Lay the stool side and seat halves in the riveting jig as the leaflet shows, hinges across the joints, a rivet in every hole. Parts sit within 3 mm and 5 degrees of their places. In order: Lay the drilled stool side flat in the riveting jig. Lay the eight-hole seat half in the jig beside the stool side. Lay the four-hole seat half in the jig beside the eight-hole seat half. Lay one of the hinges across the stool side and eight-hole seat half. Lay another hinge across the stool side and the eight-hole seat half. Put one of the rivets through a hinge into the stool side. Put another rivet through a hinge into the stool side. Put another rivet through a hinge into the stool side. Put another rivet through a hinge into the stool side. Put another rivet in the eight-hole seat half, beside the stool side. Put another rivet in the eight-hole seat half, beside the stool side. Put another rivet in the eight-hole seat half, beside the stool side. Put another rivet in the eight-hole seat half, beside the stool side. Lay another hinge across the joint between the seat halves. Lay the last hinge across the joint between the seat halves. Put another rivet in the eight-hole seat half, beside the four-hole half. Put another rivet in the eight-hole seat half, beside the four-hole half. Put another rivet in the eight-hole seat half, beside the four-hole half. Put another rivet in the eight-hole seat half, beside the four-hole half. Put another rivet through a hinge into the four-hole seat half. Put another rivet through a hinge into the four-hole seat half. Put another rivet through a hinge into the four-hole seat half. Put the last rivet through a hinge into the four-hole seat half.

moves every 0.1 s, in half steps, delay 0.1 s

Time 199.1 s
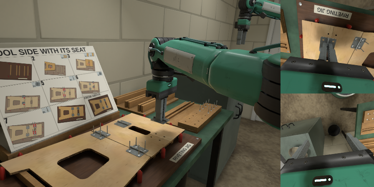C516 R645509551501600500441500419110e735469566 L518566397500600500442500419005e558516314

L497498490
hold
L502498500
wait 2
L504498500
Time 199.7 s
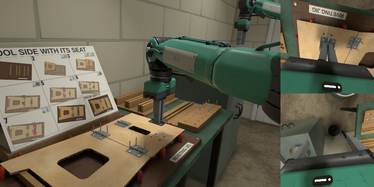C516 R645509551501600500441500419110e735469566 L517566396500600500442500419005e559516313

L504498502
hold
hold
hold
L502520500
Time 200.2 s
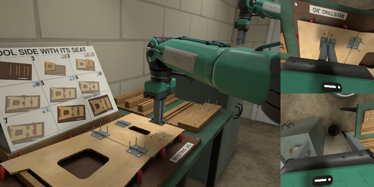C516 R645509551501600500441500419110e735469566 L518566396500600500442500419005e559516313

L502540500
L502550500
L502546500
L502534498
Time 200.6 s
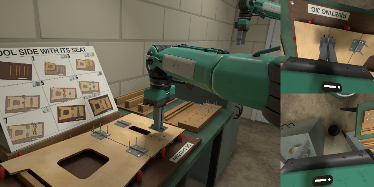C516 R645509551501600500441500419110e735469566 L518574397500600500442500419005e559518313

L502520498
L502510500
L502506500
hold
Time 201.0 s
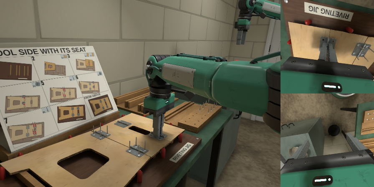C516 R645509551501600500441500419110e735469566 L518578397500600500442500419005e559519313

hold
hold
L502498498
L502498498500502500511
hold
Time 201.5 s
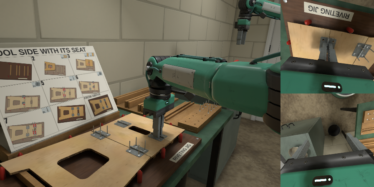C516 R645509551501600500441500419110e735469566 L518579396500600500441500419016e559519313

hold
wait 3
L500486500
L504470504500500500504
L520458526
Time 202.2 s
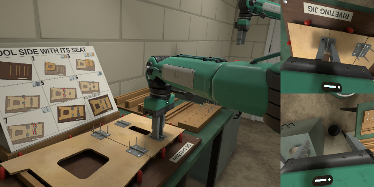C516 R645509551501600500441500419110e735469566 L518577396500600500441500419016e559518313

L540456550
L554468573
L561486582
L564498588e464522563
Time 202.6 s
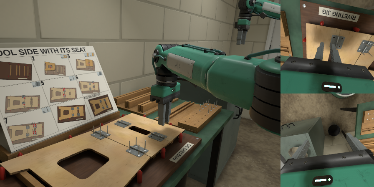C516 R645509551501600500441500419110e735469566 L526570408500600500441500419020e554521321

L565500586e464518569
L565498586500498500500
L565498586
L564500588
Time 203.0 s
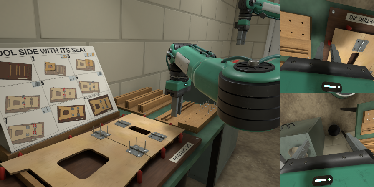C516 R645509552501600500441500419110e735469566 L539570426500600500442500419020e547525337

L564500588
L563500586
L563500586
L565500586e485512601
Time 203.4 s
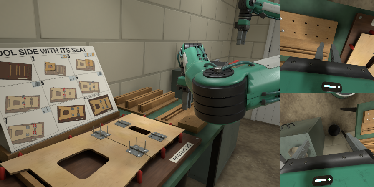C516 R645509552501600500441500419110e735469566 L552570445500600500442500419020e542531356

L565498586e491510604
L563498584
L559502580e499500596
L550512569e499486580
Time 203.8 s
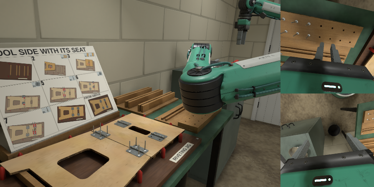C516 R645509552501600500441500419110e735469566 L565571463500600500442500419020e541532378

L538522552e503494560
L524532528e505512531
L511538511
L504532500
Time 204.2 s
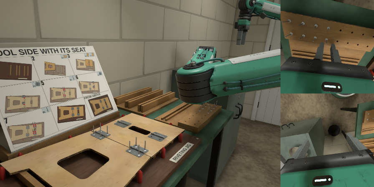C516 R645510552501600499441500419110e735469566 L572576473500600500442500419020e542533386

L500522498
L500510498
hold
hold
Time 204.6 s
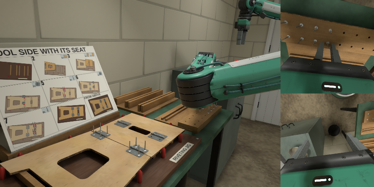C516 R645509552501600500441500419110e735469566 L573580473500600500442500419020e542534386

hold
hold
hold
L498498496
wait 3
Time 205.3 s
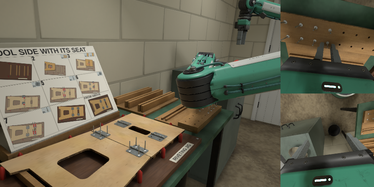C516 R645509552501600500441500419110e735469566 L572580473500600500442500419020e542534385

L500498498500500500480
hold
hold
hold
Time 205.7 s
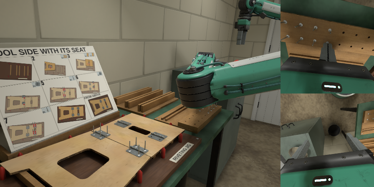C516 R645509552501600500441500419110e735469566 L572580473500600500442500419001e542534385

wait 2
L500492496
L500482496
L500470498
L496460496
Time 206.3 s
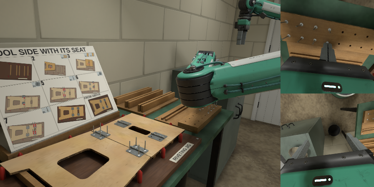C516 R645509552501600500441500419110e735469566 L572577473500600500442500419001e542533386

L472454479
L443454461
L420466447
L411482442
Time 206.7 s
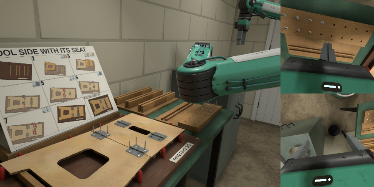C516 R645509552501600499441500419110e735469566 L562569466500600500442500419001e540528377

L407494442e496478427
L407498442e500482432
L407498442e503488438
L407500442e505490442
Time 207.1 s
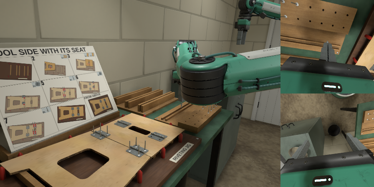C516 R645509552501600500441500419110e735469566 L542568454501600500442500419001e540525362

L407500442
L407500442
L409500442
L407498440
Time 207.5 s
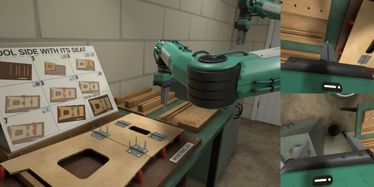C516 R645509552501600500441500419110e735469566 L522568442501600500442500419001e541523352

L407498440500500502500
L407500442
L407500442e503490484
L409498442e501484490
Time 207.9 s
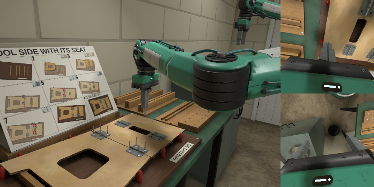C516 R645509552501600500441500419110e735469566 L502569430501600500442500419001e542521347

L413498444
L418498449
L433498458
L450498470
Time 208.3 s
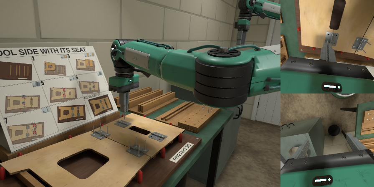C516 R645509552501600500441500419110e735469566 L485569420501600500442500419001e542519346

L475498484
L493498493
hold
hold
L502498500
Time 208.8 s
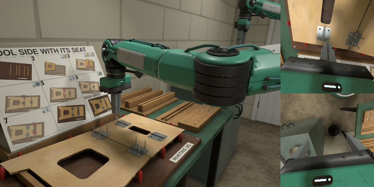C516 R645509552501600500441500419110e735469566 L481569418500600500442500419001e542519347

hold
L502498502
hold
hold
L502498500
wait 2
L504506498500500500509
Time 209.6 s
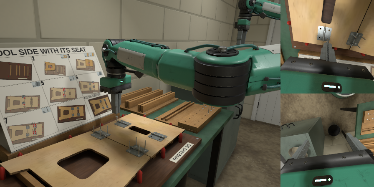C516 R645509552501600500441500419110e735469566 L482569418500600500442500419001e542519347

L504514498
L502516498500500500509
L502514500500500500509
L502512500500500500509
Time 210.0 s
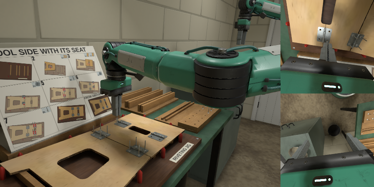C516 R645509551501600500441500419110e735469566 L482572418500600500442500419002e542520347

L502510498502500500509
L502512498502500500509
L502512498
L502508500
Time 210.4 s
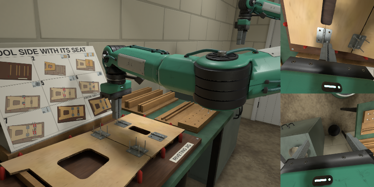C516 R645509551501600500441500419110e735469566 L482575418500600500442500419002e542522347

hold
hold
hold
L502498498500500500514
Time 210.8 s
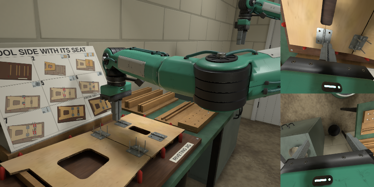C516 R645509552501600500441500419110e735469566 L482575418500600500442500419002e542522347

hold
hold
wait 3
L502476500
L508458503500500500504
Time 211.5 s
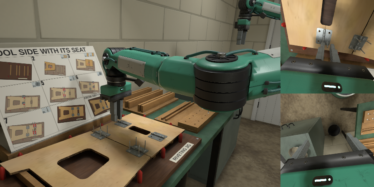C516 R645509552501600500441500419110e735469566 L482575418500600500442500419016e542521347

L537458517
L569470532e501490492
L592484544
L598494547
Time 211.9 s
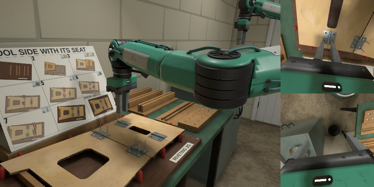C516 R645509551501600500441500419110e735469566 L491568423500600500442500419020e543519345

L602504549
L602504549
L602504549
L602502549e494506526
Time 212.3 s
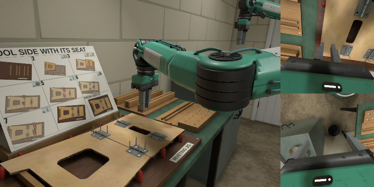C516 R645509552501600500441500419110e735469566 L512568433500600500442500419020e543522346

L600502551
L600502549
L602504549
L602502549
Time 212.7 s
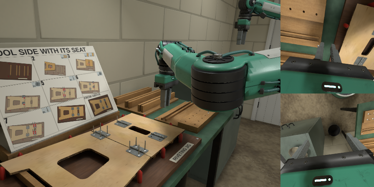C516 R645509552501600500441500419110e735469566 L533569443500600500442500419020e541524352

L600502549
L600502549
L602502549e494512568
L600502547
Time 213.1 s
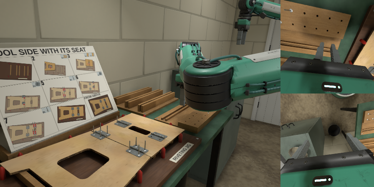C516 R645509552501600500441500419110e735469566 L554570454500600500442500419020e540527365

L598502547500500500500
L594504545
L579514537
L560524527
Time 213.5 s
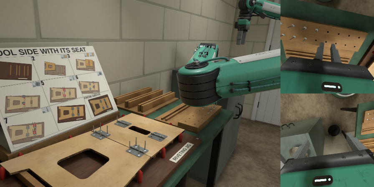C516 R645509552501600500441500419110e735469566 L574571464500600500442500419020e541531380

L535534515
L516536505
L504532498
L502522498
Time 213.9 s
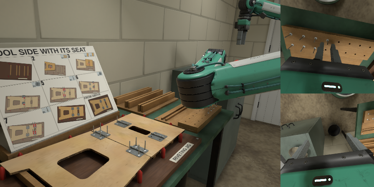C516 R645509552501600500441500419110e735469566 L581578467500600500442500419020e542536384

L500510498
hold
hold
L500498498
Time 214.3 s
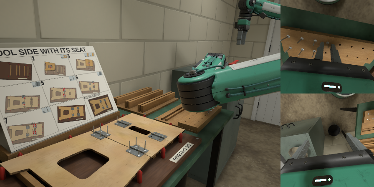C516 R645509552501600500441500419110e735469566 L581580467500600500442500419020e543536383

hold
hold
L500498496
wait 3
L500500498500500500480
hold
hold
L500498496
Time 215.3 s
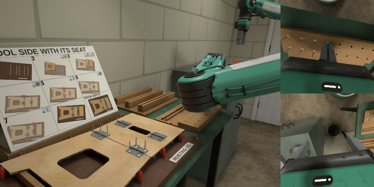C516 R645509552501600500441500419110e735469566 L580580467500600500442500419001e543536383

hold
L500498498
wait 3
L500490498
L500482498
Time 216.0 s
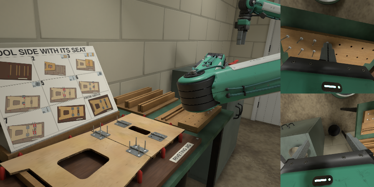C516 R645509552501600500441500419110e735469566 L580580467500600500442500419001e542536383

L500470496
L497460494e492476499
L470454479e488466475
L441456463
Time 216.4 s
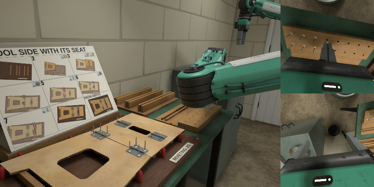C516 R645510552501600499441500419110e735469566 L578572466500600500442500419001e541531382

L420468449
L409482444
L405494441
L405498443
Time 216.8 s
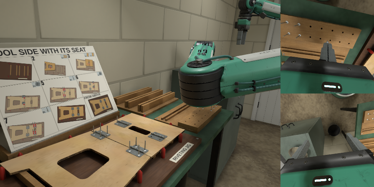C516 R645509552501600500441500419110e735469566 L560568455500600500442500419001e540527365

L405500441
L407498444
L407500442
L405500441e508480451
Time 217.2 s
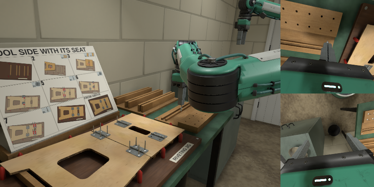C516 R645509552501600500441500419110e735469566 L540568443500600500442500419001e542524351

L405500443
L407498444
L405498441
L405498441
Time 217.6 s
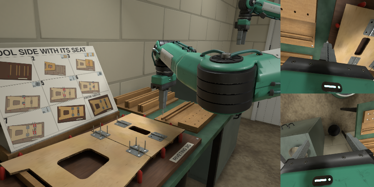C516 R645509552501600500441500419110e735469566 L519569431500600500442500419001e544521342

L407498444
L407500444
L410500448
L416498450e498490502
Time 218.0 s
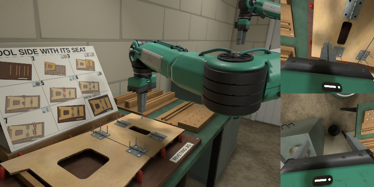C516 R645509552501600500441500419110e735469566 L499569420501600500442500419001e545520339

L431498458e498490504
L451498468
L473498484
hold
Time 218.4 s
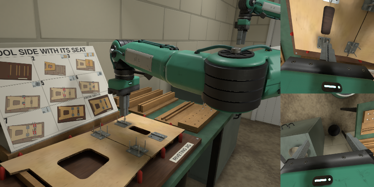C516 R645509551501600500441500419110e735469566 L488569413500600500442500419001e545519339

hold
hold
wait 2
L504498500
hold
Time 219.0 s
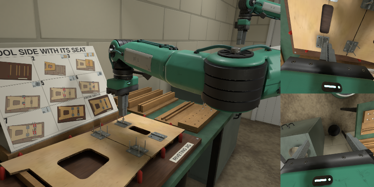C516 R645509551501600500441500419110e735469566 L488569413500600500442500419001e545519339

hold
hold
L502506498500500500509
L502514498
